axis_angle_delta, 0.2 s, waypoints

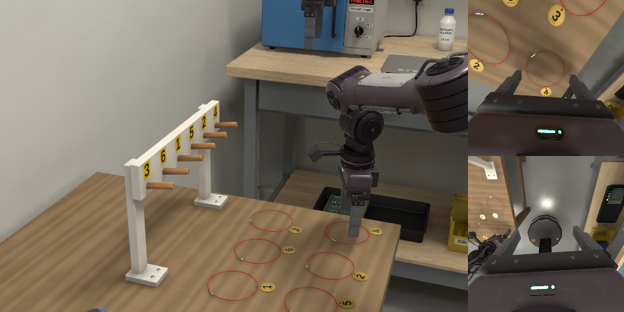R 509 -59 336, 0 0 -100, 0 -100 0, 110. L 373 232 38, 3 0 -100, 26 -97 1, 100. Camera 307 1376 667, 24 -88 -40, -96 -27 0

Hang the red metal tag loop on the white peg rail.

right position: 0.0 0.0 0.0; rotation: 0.54 -0.83 0.13 0.1
left position: 0.1 0.1 -1.4; rotation: 0.04 1.00 0.00 1.9
